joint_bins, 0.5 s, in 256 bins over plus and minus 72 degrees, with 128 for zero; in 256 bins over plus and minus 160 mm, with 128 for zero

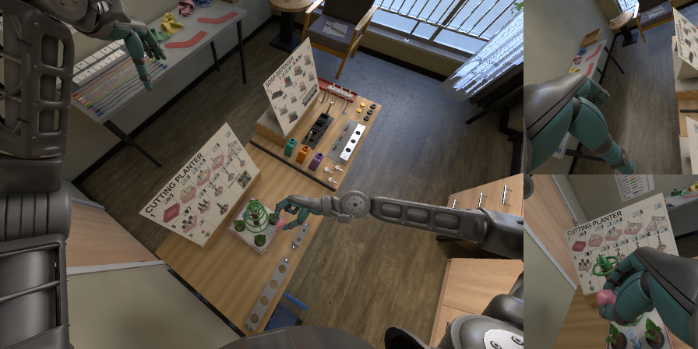R joints 48 77 -87 132 120 -18 -4, 295 -88 318, -44 69 -58, 84 54 0, 20, tips 16 28 124, 24 65 125, 7 62 125, -10 42 56. L joints 79 26 -43 77 50 -94 22, 680 185 600, 0 0 -100, -98 18 0, 96, tips 15 12 123, 21 -106 124, 4 -106 125, -13 -107 122. Torso joints 553. Base. Head -10 66. Camera 219 -10 894, 40 -7 -91, -17 -99 0

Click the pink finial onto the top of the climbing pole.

126 109 146 118 160 121 129 15 128 128 128 128 128 128 128 128 128 128 128 128 128 128 128 128 128 128 128 255 128 128 128 128 128 128 128 128 128 128 128 128 128 128 128 128 128 128
